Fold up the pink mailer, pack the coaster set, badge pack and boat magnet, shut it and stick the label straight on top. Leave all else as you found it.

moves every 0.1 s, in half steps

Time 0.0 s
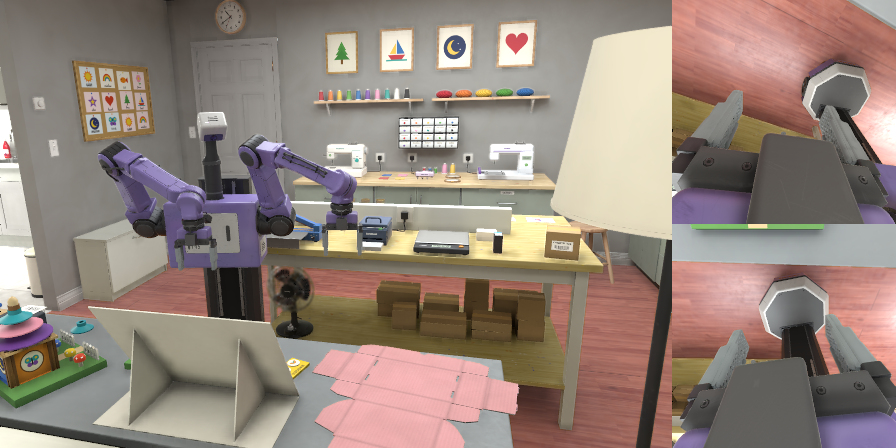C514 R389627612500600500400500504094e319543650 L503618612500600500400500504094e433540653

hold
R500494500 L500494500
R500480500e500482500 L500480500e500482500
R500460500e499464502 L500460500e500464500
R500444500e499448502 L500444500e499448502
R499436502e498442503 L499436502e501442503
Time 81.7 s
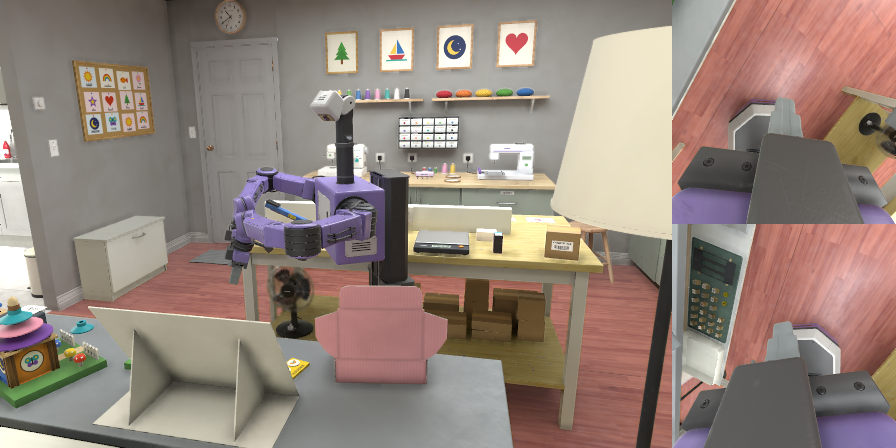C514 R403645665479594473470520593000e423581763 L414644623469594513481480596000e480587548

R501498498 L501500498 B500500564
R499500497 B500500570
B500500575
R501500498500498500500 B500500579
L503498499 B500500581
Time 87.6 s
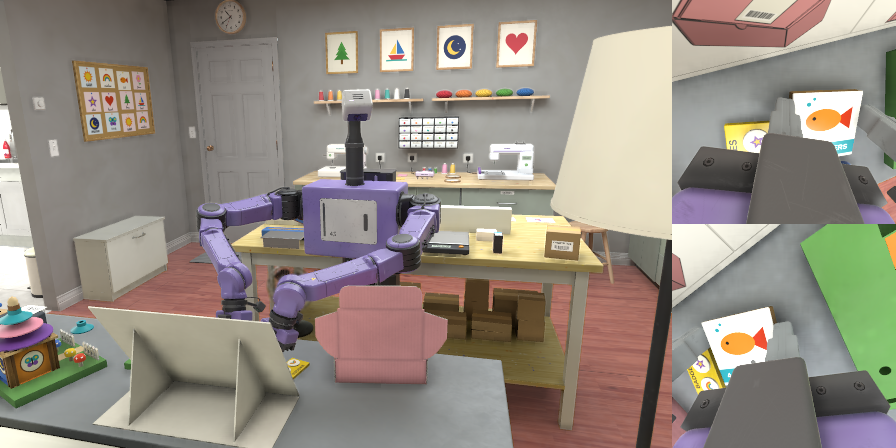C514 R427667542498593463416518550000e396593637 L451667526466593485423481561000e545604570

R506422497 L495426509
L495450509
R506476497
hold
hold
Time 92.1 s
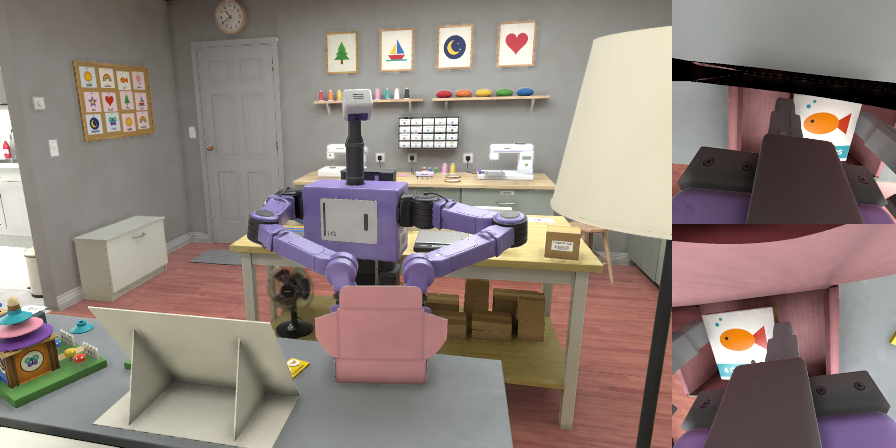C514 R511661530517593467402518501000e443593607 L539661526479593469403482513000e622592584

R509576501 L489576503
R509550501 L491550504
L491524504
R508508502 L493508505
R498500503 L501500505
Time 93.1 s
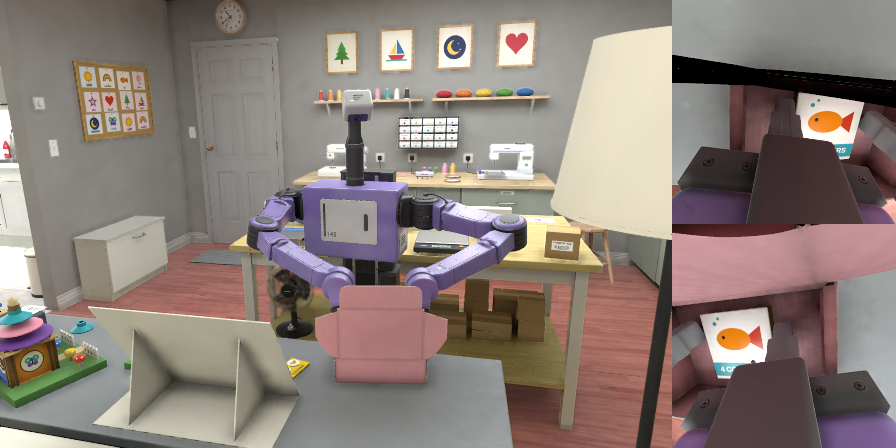C514 R509669531518592466402519500000e442598607 L540669526477593470403481514000e622595584

hold
R500498500
hold
R501476503 L499476502
R501436505e489472498 L500436504
R499396509e478448501 L499396509
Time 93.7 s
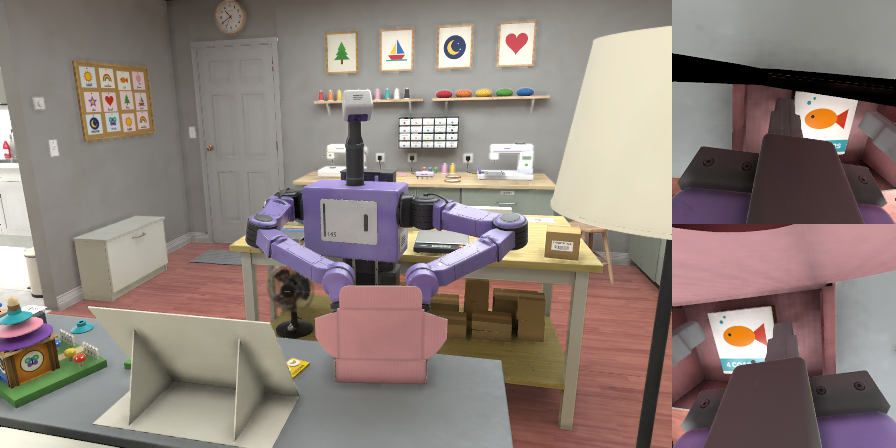C514 R510664531518592466402519500000e441596607 L540664526477593470403481514000e623594585

R499372513 L500372512
R476388514503508502500 L502386513
R435430513510520506500e463454511 L499424509
R390474510515532511540e451470516
R363500508518538513540e444480520
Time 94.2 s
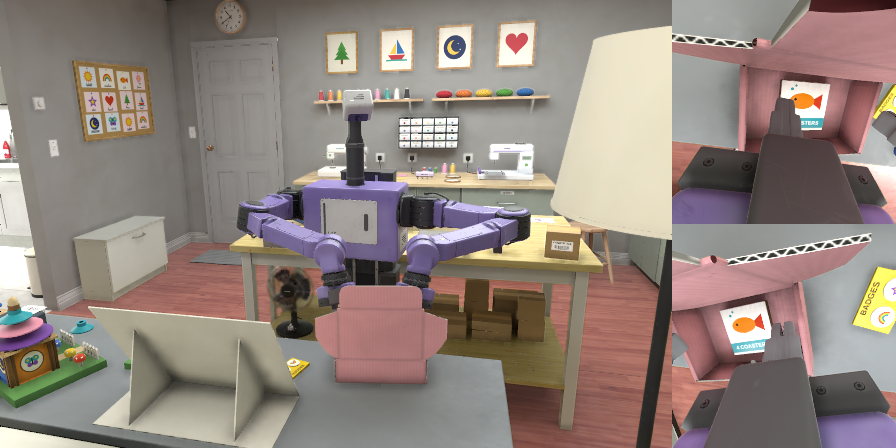C514 R499648533512594469402516512018e435586609 L540647528477593470403481514000e625590587

R353514509517542515540e447484520
R355524510517544515540e455488518 L500498500
R366542512519544516532e466500515
R383562510519544516500
R410564507516536512500
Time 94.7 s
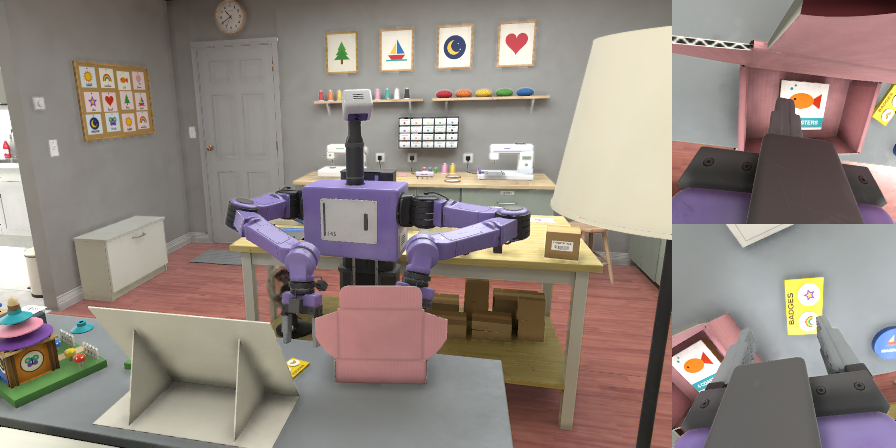C514 R473655535495598480409504541074e426584612 L540647528477593470403481514000e625589587

R446546505509524508500
hold
hold
hold
hold
hold
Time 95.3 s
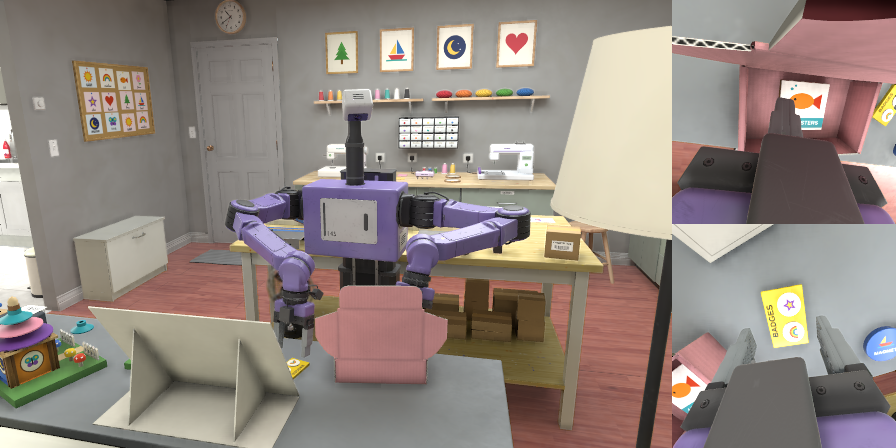C514 R468659536491598483412500548074e426586612 L540647528477593470403481514000e625589587

R498528499
R494552499500502500500
R494568499e509538493
R497564498e510536494
R498546499e507530495
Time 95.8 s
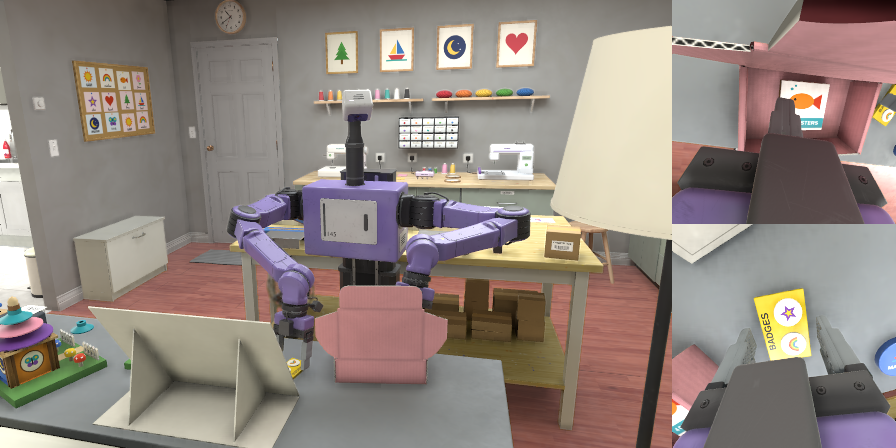C514 R467669535491598483413500549074e428590611 L540647528477593470403481514000e625589587

R500526500
hold
hold
hold
R499500502500500500476
hold
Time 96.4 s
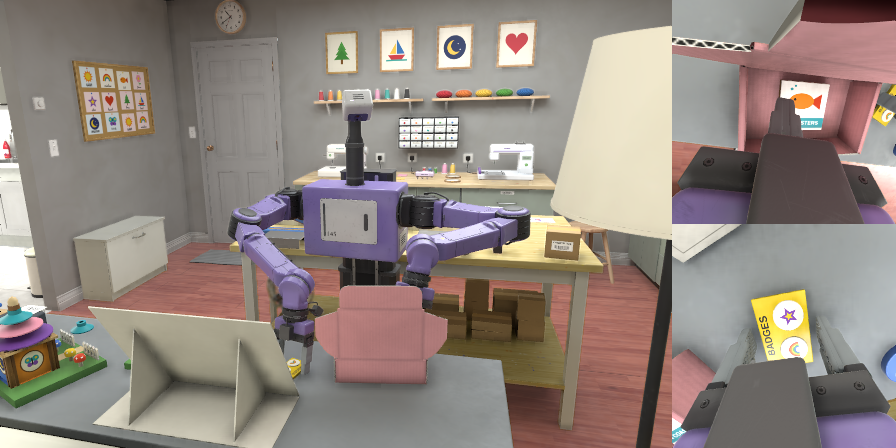C514 R467671535491598483413500549060e428592611 L540647528477593470403481514000e625589587

hold
R500500500
hold
R500498500500500500493
R500488500500500500504
R499458502
R501426505e487460506
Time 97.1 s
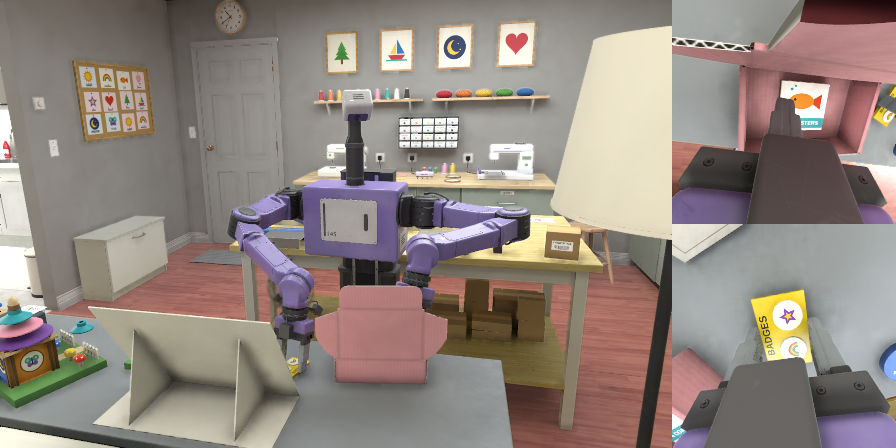C514 R467669535491598483413500549056e428591611 L540647528477593470403481514000e625589587

R506406522e477446512
R511402541e467440520
R516404560e465436524
R517414570e466438526
R513438556e476454521
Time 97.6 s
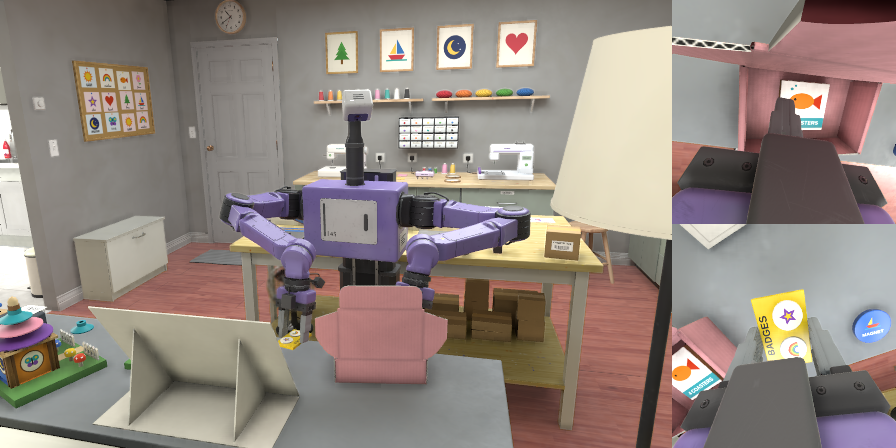C514 R469651543491598482413501548056e421580615 L540647528477593470403481514000e625589587

hold
hold
hold
hold
hold
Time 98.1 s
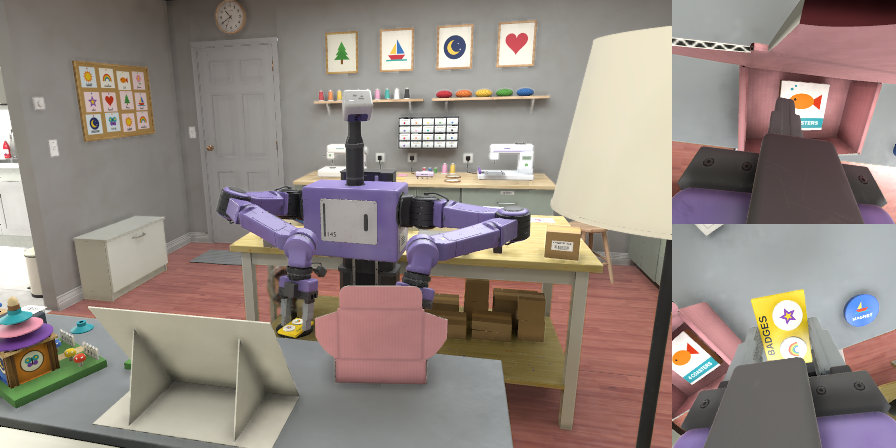C514 R470647547491598483413500549056e420576617 L540647528477593470403481514000e625590587

B500500501
B500500510
B500500525
L503500499 B500500543
R504498500 L506500501 B500500557
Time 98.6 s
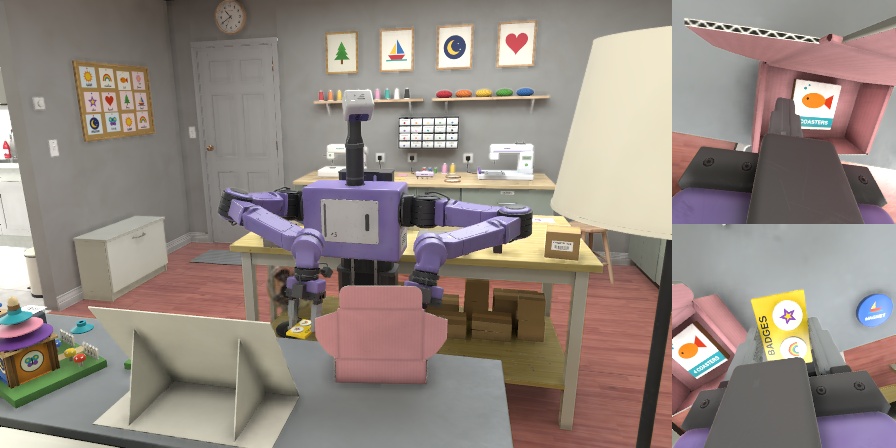C514 R478647544492598482410500543056e424576611 L549647530480593468402481507000e630590594

R506498501 L506500501 B500500566
B500500568
B500500566
B500500558
R498500499 B500500546
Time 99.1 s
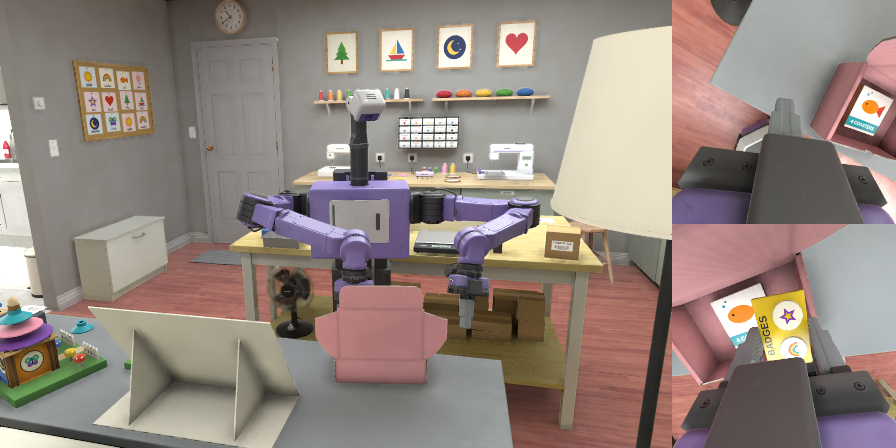C514 R511647538496598481402500520056e442576590 L584647541487593464403481484000e646590623

B500500530
R496500500 B500500513
L494500499500500500500
hold
hold
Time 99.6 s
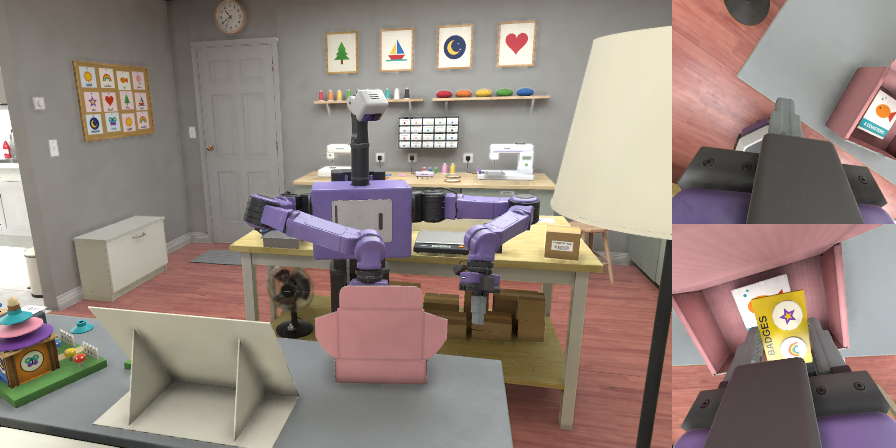C514 R518647538497598481401500515056e446576586 L590647545489593464404480479000e649590630

R500500500
hold
hold
L500498500
hold
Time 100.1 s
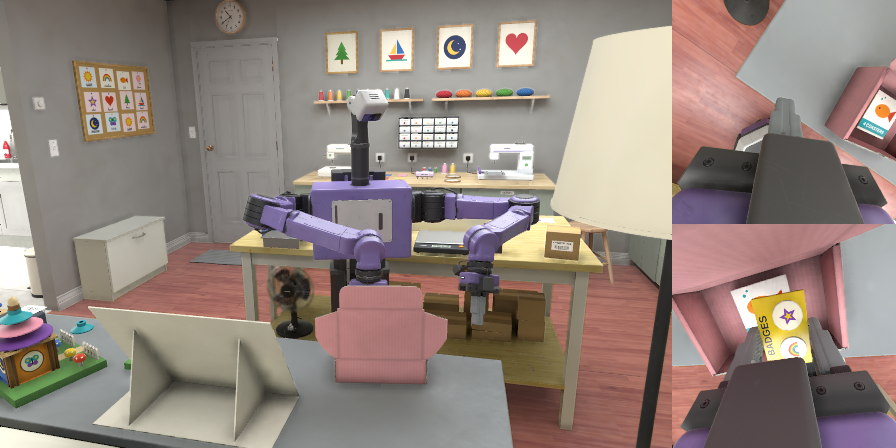C514 R518647538497598481401500515056e446576586 L590647545489593464404480479000e649590630

hold
hold
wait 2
R524502486500496500500 L488486493500524496500
R547510472500492500500 L477474489501550491500
R550532469500488500500 L466464483501570487500
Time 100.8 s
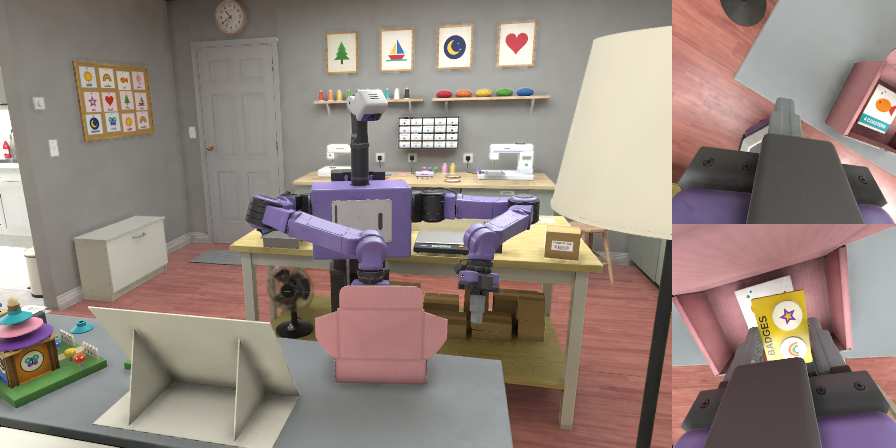C514 R520647536497598481401500513056e449577585 L589645544487593465402482488000e648589629

R539556477500488500500e540542491 L464462479499578486500
R519570488500490500500e524550491 L461460479499582486500
R507572495 L461456479499582486500
R503570499 L463456480499582486500e473488454
R500566500 L463458480499582486500e472494453
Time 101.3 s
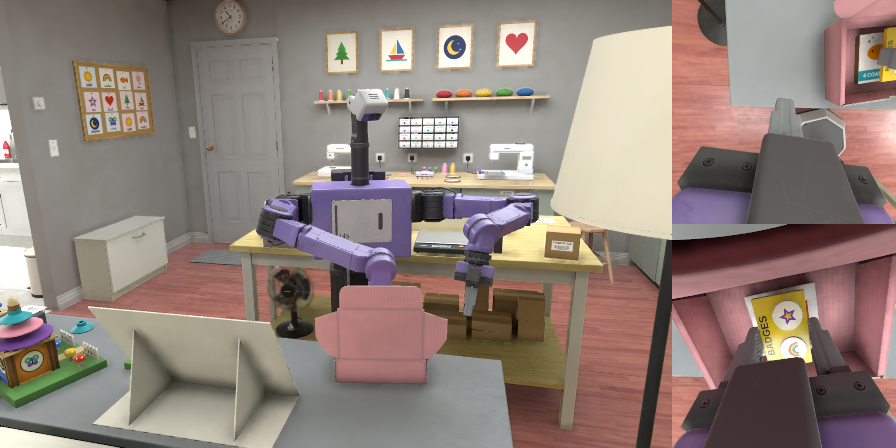C514 R525659533498598481400500508056e455585583 L582637540480594474409492541000e644586621

R500552500 L464460481499582486500
R499534502 L464458481500582484500
R500518500 L464458481500582484500
R499508502500500500515 L464458481498582483500
L464458481499582486500e452490447
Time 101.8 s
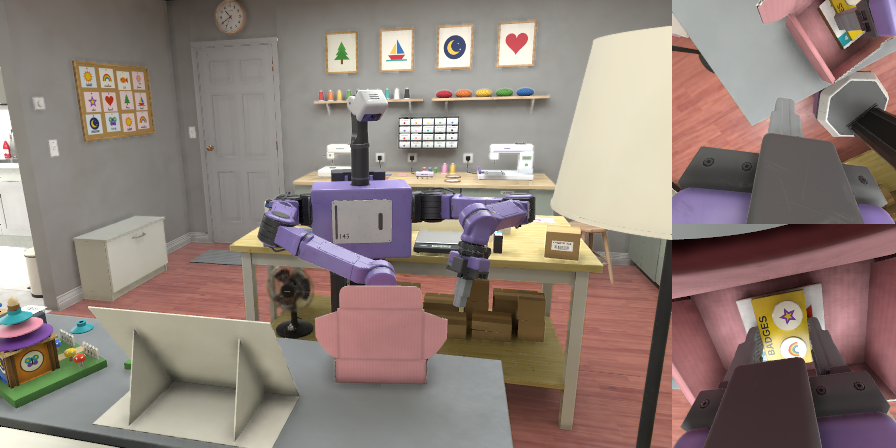C514 R525666533498598481400500507060e456589583 L575629536479597486445500583000e637584611

R500502500500500500500 L467458481499582486500
R500500500 L467458481499582486500
L470460480499578486500
L476470486499556490500
hold
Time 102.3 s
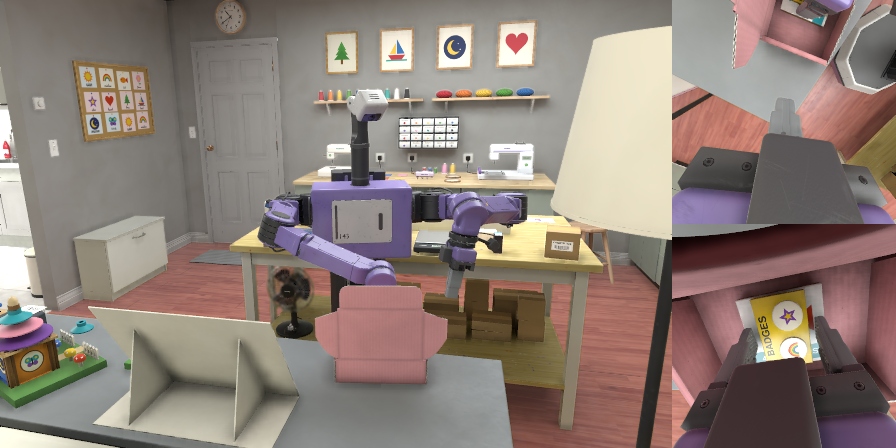C514 R525667533498598481400500507071e456589583 L569621532483598496495503600000e627581601

L495494497499512497500
hold
hold
hold
hold
hold
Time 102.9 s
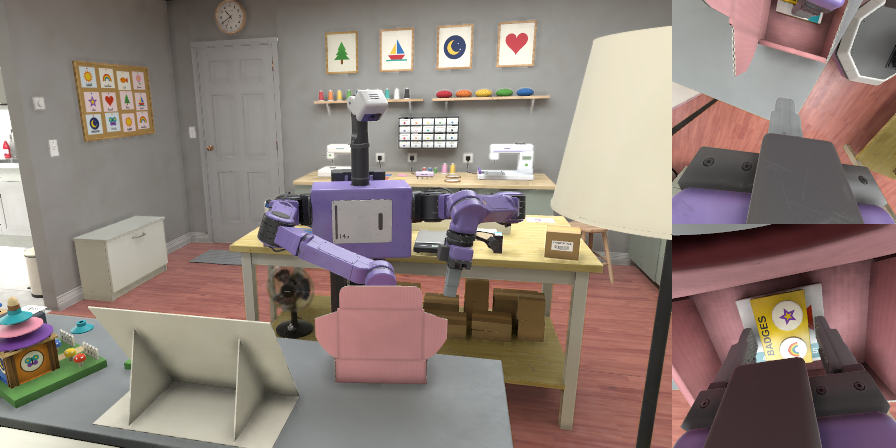C514 R525667533498598481400500507071e456589583 L568620532484599497500503600000e626580600

hold
R497500501
L497500501
hold
hold
R500500500 L500500500
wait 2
R500466500
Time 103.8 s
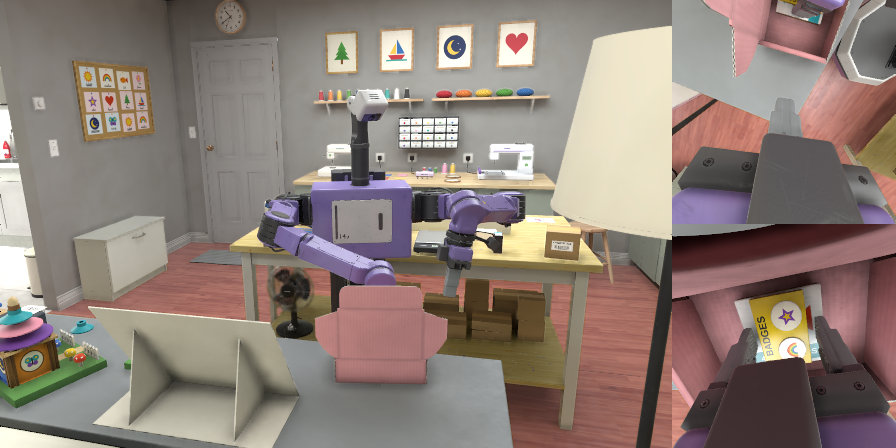C514 R525667533498598481400500507071e456589583 L568620532484599497500503600000e626580600

R500434500
R500404500e488452505
R494400503e480452507
R459424518500498500500e446460510
R417458535500494500505e407468517
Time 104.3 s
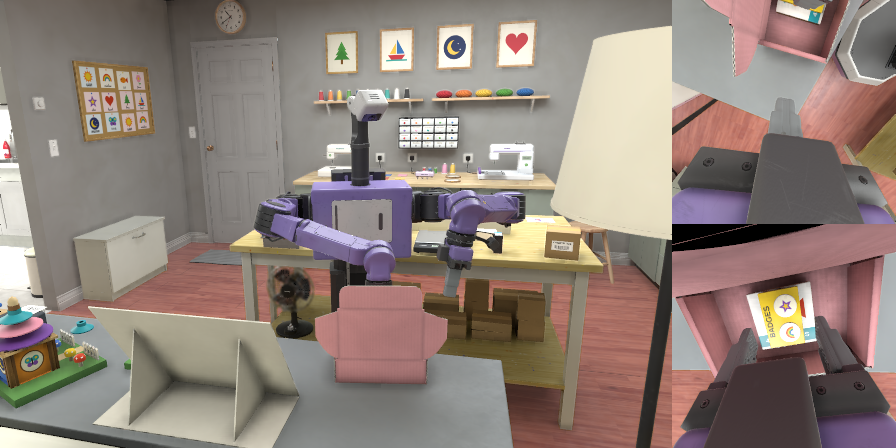C514 R524652534499598481400500507071e452581584 L568620532484599497500503600000e626580600

R384486548500492500500e374478528
R368498555500492500500e364488538
R363504559502492501500e361492551
R363504559502492501500e364496562
R363506559502492501500e367504573
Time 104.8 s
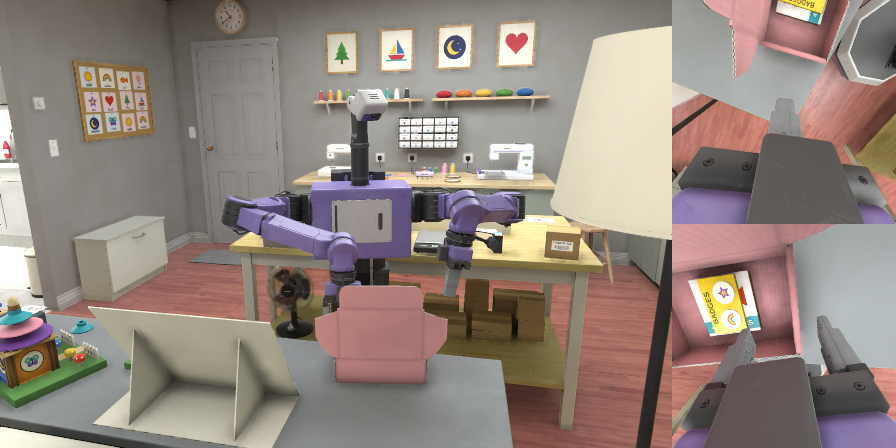C514 R500650544500598480400500502076e426578592 L568620532484599497500503600000e626580600

R363506559502492501500e376510580
R363506559502492501500e378516593
R362506561502492501500e386522603
R363506559502490501500e395528612
R363506559502490501500
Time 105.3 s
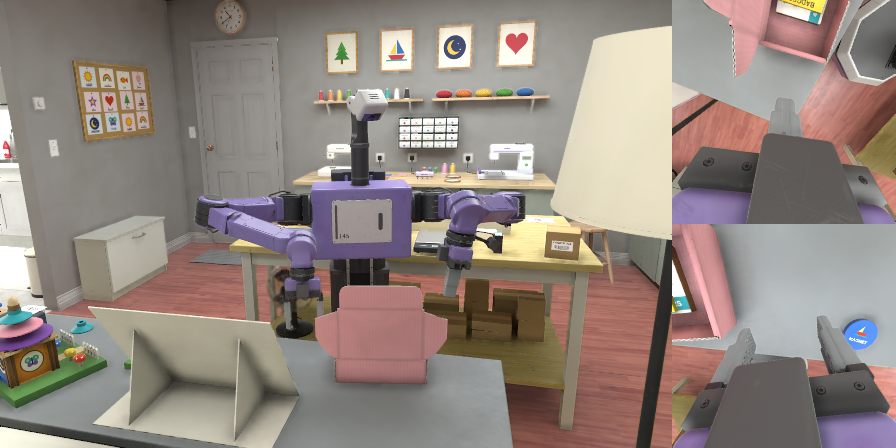C514 R473650555501598480400500496076e403581610 L568620532484599497500503600000e626580600

R361512560502490501500
R361520560502492501500
R373540555502492501500
R394556547502492501500
R428550532
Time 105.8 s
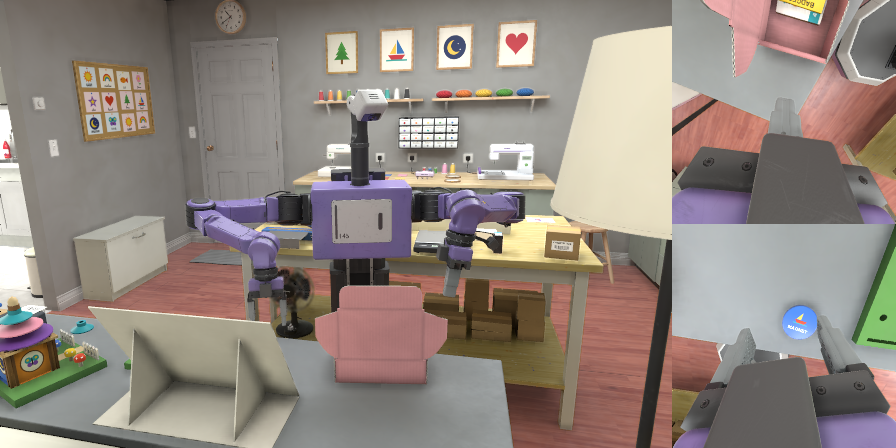C514 R447655565503598481401501490076e388588635 L568620532484599497500503600000e626580600

R462532517
hold
R496504502499500502500
hold
hold
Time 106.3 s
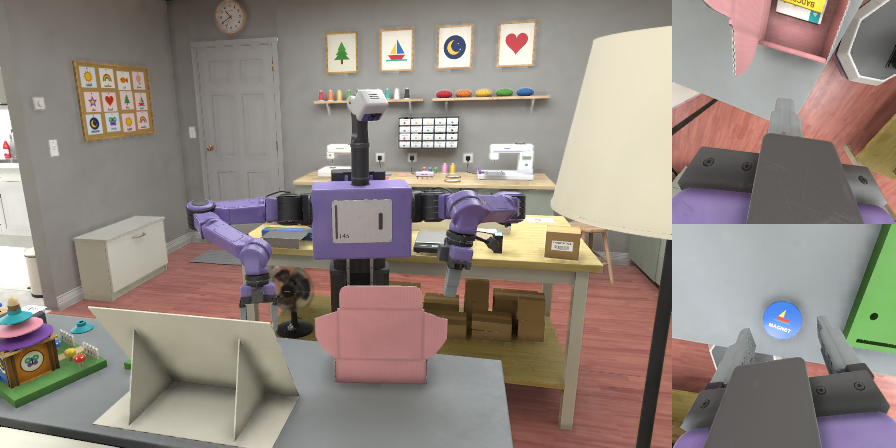C514 R443659568502598481401500488076e387590640 L568620532484599497500503600000e626580600

hold
R503526499500500500495
R505552499
R504568500
R504564500
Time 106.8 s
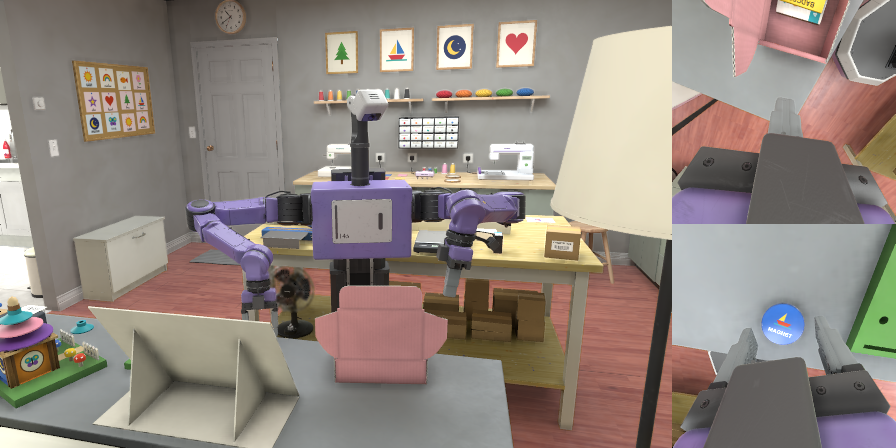C514 R443665567502598481401500488071e387590638 L568620532484599497500503600000e626580600

R502546501
R502526501
hold
hold
hold
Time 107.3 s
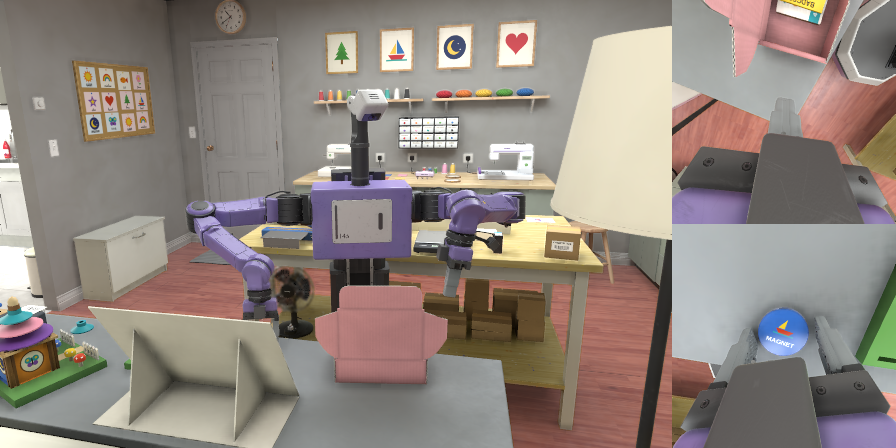C514 R443671568502598481401500488071e388591636 L568620532484599497500503600000e626580600

R500500500500500500476
hold
hold
hold
R500494500
R500456500
